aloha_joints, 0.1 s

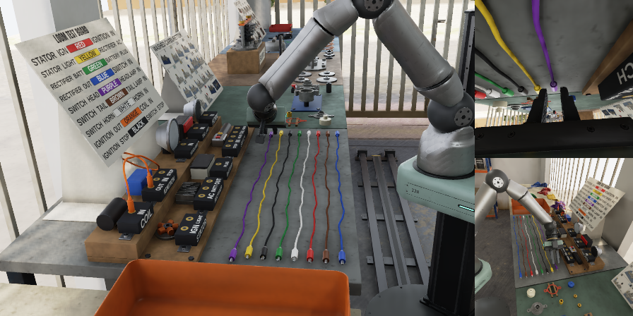R joints 31 33 -17 108 -48 58 -52, 266 -448 30, -58 -46 -67, 63 -78 0, 19. Torso joints 424. Base. Camera 1241 560 527, -59 -71 -39, -75 65 -5
[0.540, 0.570, -0.291, 1.879, -0.833, 1.005, -0.902, 0.18, 0.424, 0.000, 0.000, 0.000]

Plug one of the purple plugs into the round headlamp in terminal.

[0.556, 0.587, -0.302, 1.888, -0.850, 0.968, -0.893, 0.18, 0.424, 0.000, 0.000, 0.000]
